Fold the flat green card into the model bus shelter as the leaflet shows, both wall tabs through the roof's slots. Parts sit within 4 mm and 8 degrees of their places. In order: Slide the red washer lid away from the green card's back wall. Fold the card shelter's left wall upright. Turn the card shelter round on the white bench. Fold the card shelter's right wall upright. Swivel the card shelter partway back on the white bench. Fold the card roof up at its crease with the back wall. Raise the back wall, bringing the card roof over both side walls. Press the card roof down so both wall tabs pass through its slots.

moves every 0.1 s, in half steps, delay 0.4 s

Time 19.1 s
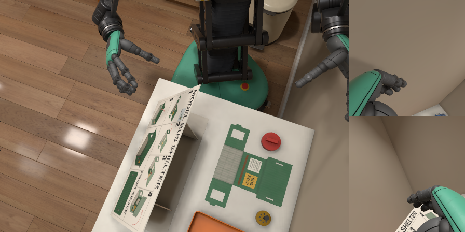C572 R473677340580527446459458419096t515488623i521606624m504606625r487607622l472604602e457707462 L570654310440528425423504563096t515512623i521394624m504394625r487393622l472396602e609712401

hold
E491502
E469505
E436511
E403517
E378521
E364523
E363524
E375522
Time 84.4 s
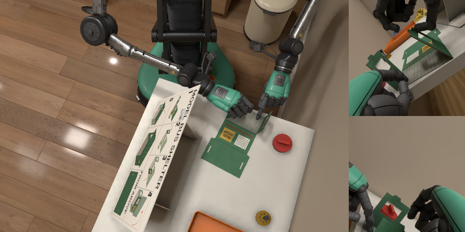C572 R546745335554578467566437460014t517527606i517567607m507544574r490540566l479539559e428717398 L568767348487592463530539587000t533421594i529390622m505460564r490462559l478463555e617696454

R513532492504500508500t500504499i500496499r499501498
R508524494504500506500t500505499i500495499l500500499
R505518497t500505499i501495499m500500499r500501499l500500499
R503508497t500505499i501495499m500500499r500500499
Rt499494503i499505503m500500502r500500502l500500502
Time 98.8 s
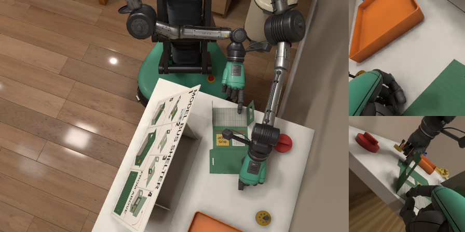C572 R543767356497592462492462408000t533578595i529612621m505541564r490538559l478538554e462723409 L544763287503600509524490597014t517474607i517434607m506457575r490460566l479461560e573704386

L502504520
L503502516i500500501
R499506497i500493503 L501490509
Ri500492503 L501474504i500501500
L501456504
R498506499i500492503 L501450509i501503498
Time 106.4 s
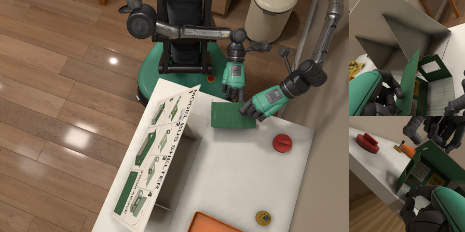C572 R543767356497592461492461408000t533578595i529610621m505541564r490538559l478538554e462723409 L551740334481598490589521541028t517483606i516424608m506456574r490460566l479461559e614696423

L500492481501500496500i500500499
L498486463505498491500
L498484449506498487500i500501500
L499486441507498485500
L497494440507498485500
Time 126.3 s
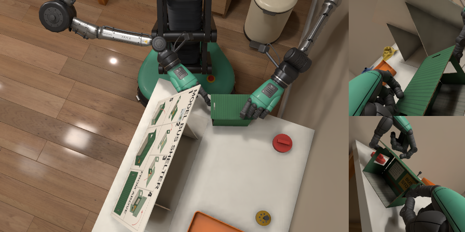C572 R507755354527589464554455429000t533578595i529610622m505541564r490538559l478538554e398703403 L549745334474593473565537566028t516483606i516423607m506456574r490460566l479461559e618693433

L499506502503498499500
R502500501 L499508502
L499508502501496498500
R504500499
L499508502502494501500
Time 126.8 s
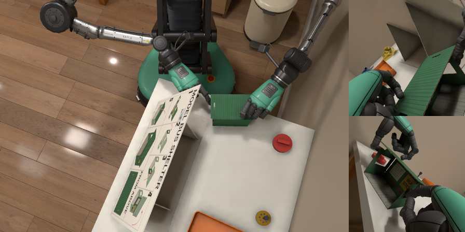C572 R508755354527589464554455429000t533578595i528610622m505541564r490538559l478538554e399704403 L549745334474593473565538566028t516483606i516424607m506456574r490460566l479461559e618693433

L497508501502492501500
R503500499i501500499 L497506501503492499500
L499502502501494498500
Ri501500500 L499504502500496500500
Ri501500500 L500504500
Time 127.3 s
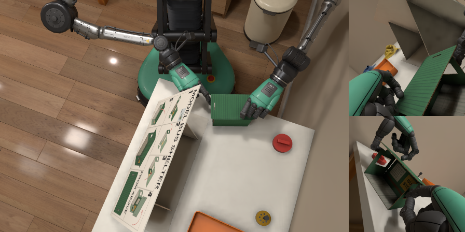C572 R508755354527589464554455429000t533578595i528610622m505541564r490538559l478538554e399704403 L548745335475593472562538569028t516483606i516423607m506456574r490460566l479461559e619692434

Li500500501
Ri501501500
L500504500503502499500
R497500501 L503506503503514499500
R496500501 L504508506501526498500
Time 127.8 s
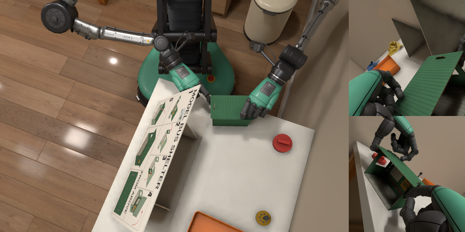C572 R509755354527589464554455429000t533578595i529609621m505541564r490538559l478538554e400704403 L548746335476593471559538571028t516483606i516424608m506456574r490460566l479461559e619693435

R492500506 L505508510501532498500
R487500513i499500500 L506508515503532499500e496510494
R485500518 L506506515502532501500e492514493
R489500520 L504506512500528500500e490518492
R494498513 L502506507501518498500i501504500
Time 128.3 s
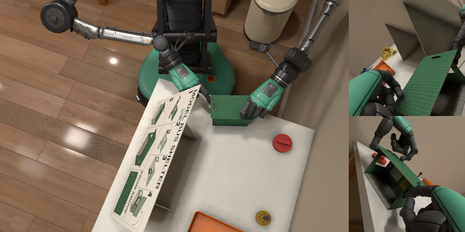C572 R508755354527589464554455429000t533578595i529610622m505541564r490538559l478538554e399704403 L549746335473593474568537564029t516483606i516422608m506456574r490460566l479461559e619691433

hold
L501506503i501504500
Li501504500
R501500503 L500506500i501505500
R499498515 L499506489
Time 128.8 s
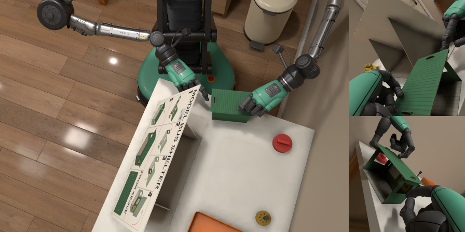C572 R505755359527589464554455429000t533578595i528610622m505541564r490538559l478538554e396704406 L549746338468593480580537547029t516483606i516422608m506456574r490460566l479461559e617694432

R497496528 L498506476
R496490543e490500511 L498506468i500503500
R497486547 L500508468
R500490532 L503506480i499502501
L504502493i499502501
hold
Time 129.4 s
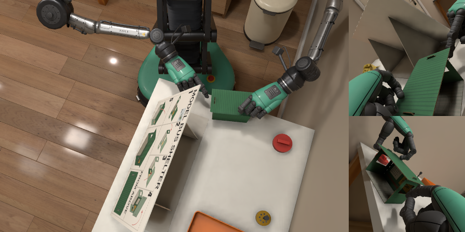C572 R505754362527589464554455429000t533578595i528610622m505541564r490538559l478538554e395704407 L549746336468593481580537547027t516483606i517425607m506456574r490460566l479461559e616696430

Li500502501
hold
hold
R500500500 Li500502500
L503504505
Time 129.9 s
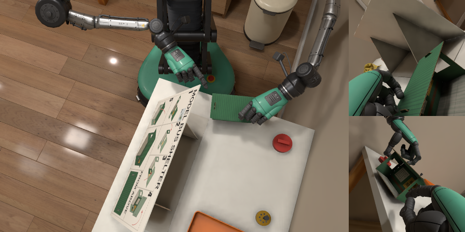C572 R504753369527589464554455429000t533578595i528610622m505541564r490538559l478538554e394704409 L549745331469593481580537547028t516483606i516424607m506456574r490460566l479461559e614699427

L503504516
L503504522
L505504523i500502500
L504506520
L504506514
